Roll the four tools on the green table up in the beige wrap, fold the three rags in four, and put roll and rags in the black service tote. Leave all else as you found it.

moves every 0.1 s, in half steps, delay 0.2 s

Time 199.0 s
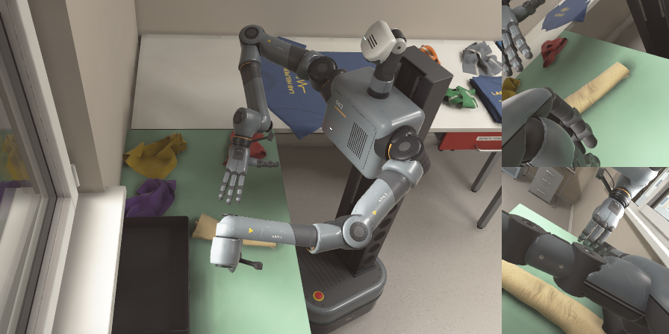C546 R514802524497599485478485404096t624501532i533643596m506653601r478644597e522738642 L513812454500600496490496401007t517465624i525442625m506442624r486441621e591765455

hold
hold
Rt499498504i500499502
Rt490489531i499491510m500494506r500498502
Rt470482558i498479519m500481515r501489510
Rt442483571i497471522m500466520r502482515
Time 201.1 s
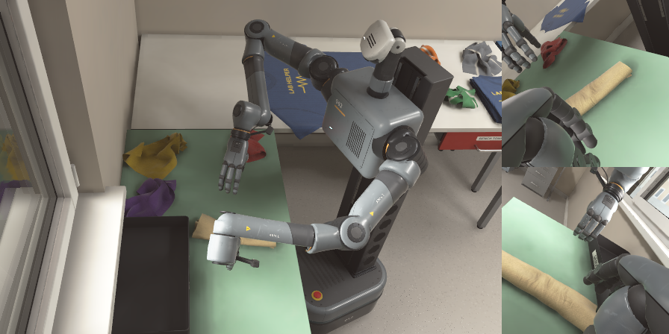C546 R512801531496599487473486405096t517487622i529606623m506607624r482607621e526736648 L511812456500600496488496401007t517465624i525442625m506442624r486441621e589766454

R499500504 L523498475500494500500 B500500482
R499500504 L524500473500494500500 B500500480
R501500506 L528502472500494500500 B500500479
R501500506500502500500 L530500470500492500500 B500500478
L532500467500492500500 B500500478
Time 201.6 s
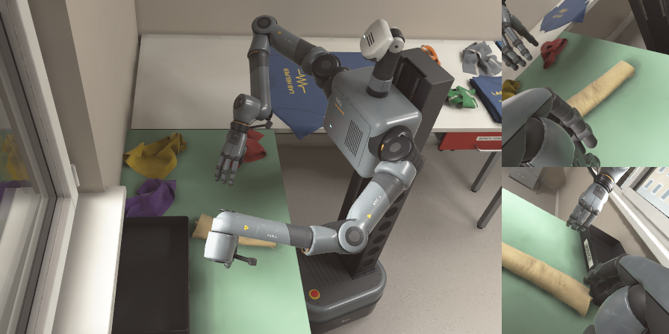C546 R509801541495599487465486407096t517487622i529606623m506607624r482607621e533735656 L510812458499600496487496401007t517465624i525442625m506442624r486441621e588768452

R500498503 L532500464500492500500 B500500477
R499500504 L532500464501492498500 B500500476
L535500464501490498500 B500500475
L536500462500490500500 B500500475
L534500461500490500500 B500500476
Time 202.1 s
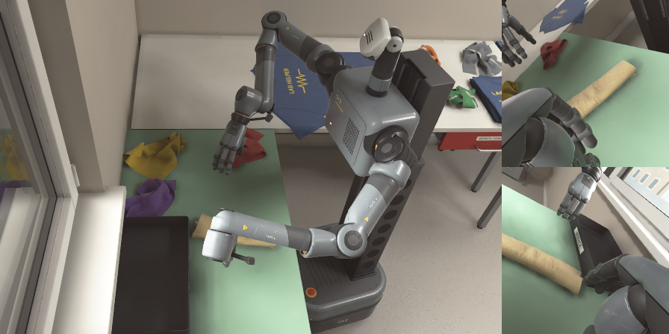C546 R508801552494599487456486411096t517487622i529606623m506607624r482607621e542735664 L509812458500600496486496401007t517465624i525442625m506442624r486441621e588770450

L536500459500490500500 B500500477
L537500461500492500500 B500500477
L537500461500492500500 B500500477
L536500462500490500500 B500500477
R500498497 L533500465501490498500e536492478 B500500479
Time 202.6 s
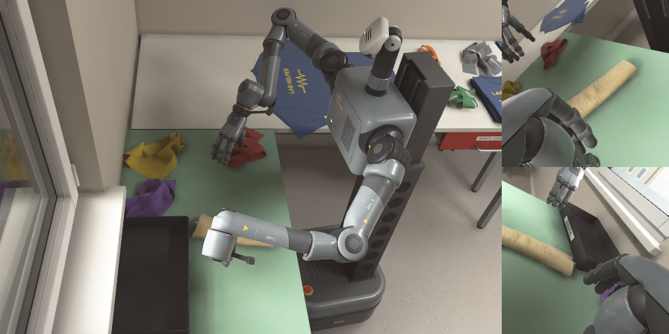C546 R507801563493599488449486415096t517487622i529606623m506607624r482607621e551735672 L509812458499600496486496401007t517465624i525442625m506442624r486441621e588771448

L532500464501492498500 B500500480
R499500494 L532500464500492500500 B500500481
R499500494500498500500 L532500467500492500500 B500500483
R501500496e494492495 L528498469498492499500 B500500485
R501500496e494492495 L526500472500494500500 B500500486
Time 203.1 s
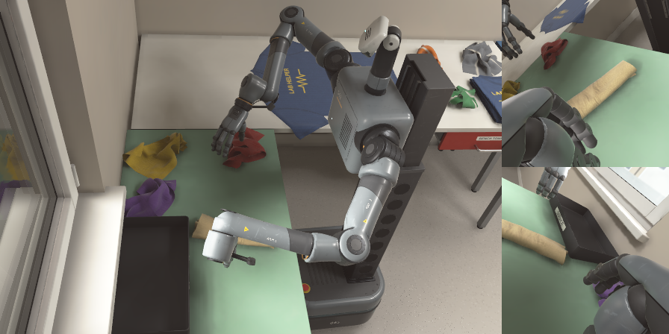C546 R507801572492599489442486420096t517487622i529606623m506607624r482607621e559735677 L509812458499600496486496401007t517465624i525442625m506442624r486441621e589769445

R499500494e494498495 L523500475500494500500 B500500487
R499500494500498500500e495506496 L521502478500494500500 B500500489
R501500493e496504499 L519500480500494500500 B500500491
R501500493500498500500e494502498 L517500483 B500500493
R499498492 L514498486500498500500 B500500495
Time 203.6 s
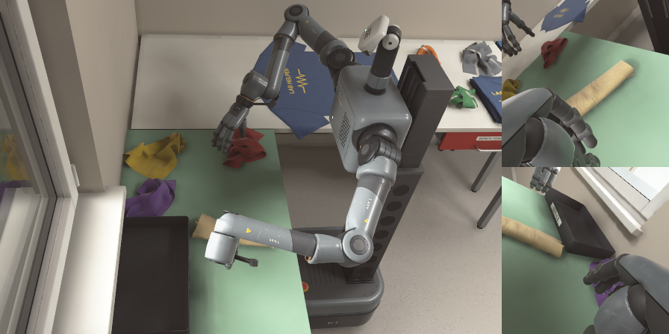C546 R507801576492599489440486421096t517487622i529606623m506607624r482607621e564735680 L510812457499600496488496401007t517465624i525442625m506442624r486441621e591768443

R499500492500498500500 L510500488500496500500
R499500492 L509500489
R501500493500498500500 L508500491
R499500494 L507500495
hold
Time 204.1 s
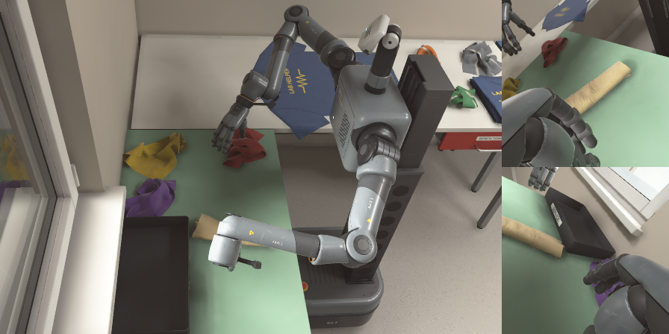C546 R507801576492599489440486421096t517487622i529606623m506607624r482607621e564735680 L512812454499600496489496401007t517465624i525442625m506442624r486441621e593767442

hold
hold
L501500508t500504499i500496500m500496500r500496500
L500500516t500509499i501491500m500490500r499491500
L501500524t500514500i501486500m500487500r499486500
L501498527t500517500i502483500m500484500r498483500
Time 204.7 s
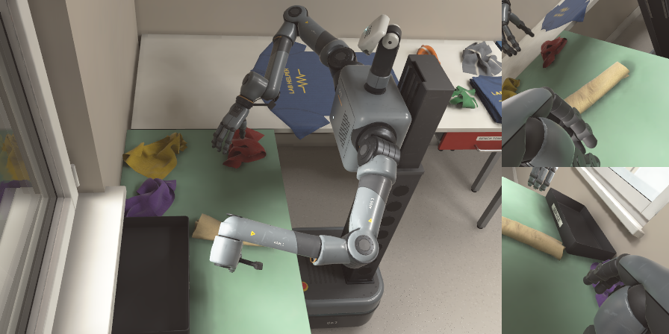C546 R507801575492599489440486421096t517487622i529606623m506607624r482607621e563736679 L513812454499600496489496401007t517465624i525442625m506442624r486441621e594767442

L502498530t500519500i502482500m500482500
L500500531503500500500t500519500i502482500m500481500r499484500
L502500533t500519500i502482500m500481500r498481500
L502500530t500516500i501485500m500484500r498482500
L502500530500502500500i501490500
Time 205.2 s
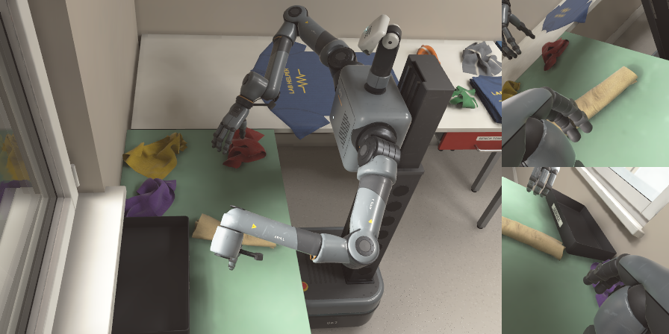C546 R507801575492599489440486421096t517487622i529606623m506607624r482607621e563736679 L513812462500600496489496401056t517489624i527417625m506417625r484420621e594768442

L502498533
L499498533i500499500r500498500
L500500531
L502500530503500500500
L502500530
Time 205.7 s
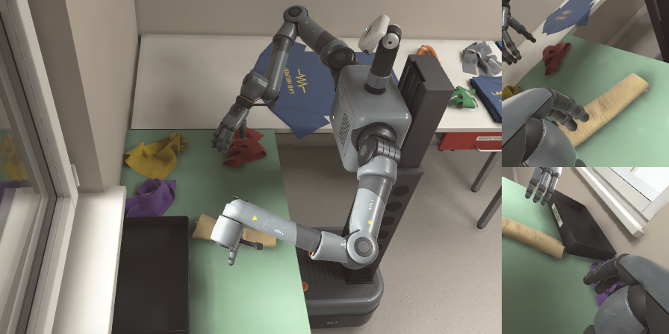C546 R507801575492599489440486421096t517487622i529606623m506607624r482607621e563736679 L514811470500600497488497401088t516505624i528401625m506401625r483402621e594770443

L502498530
L500498531
L500500531
L502502533
L503504531503502500500
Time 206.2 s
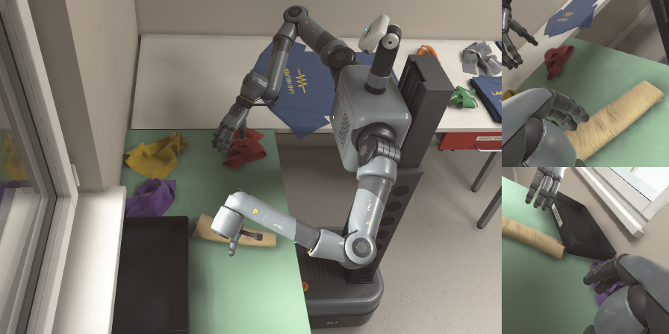C546 R507801575492599489440486421096t517487622i529606623m506607624r482607621e563736679 L514811479500600498488498401088t517505624i528401625m506401625r483401621e593771444

L504506529
L503508528
L503510528
L503508531
L503508531503502500500
